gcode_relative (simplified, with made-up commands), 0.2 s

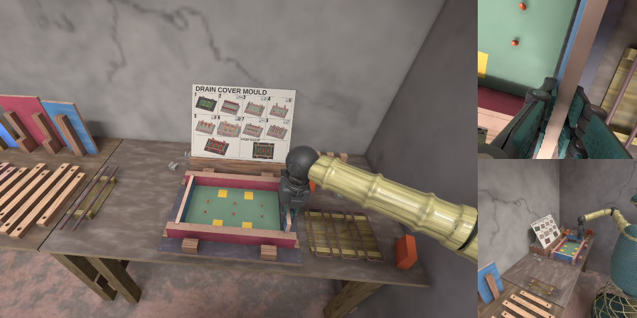R 545 -371 873, -1 0 -100, -6 -100 0, 13. Base. Camera 117 -199 1492, 75 -1 -67, 1 -100 3

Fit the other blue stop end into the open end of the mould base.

G91 G1 X0.0 Y0.4 Z-2.9 A0.0 B0.0 C0.0 S8.0
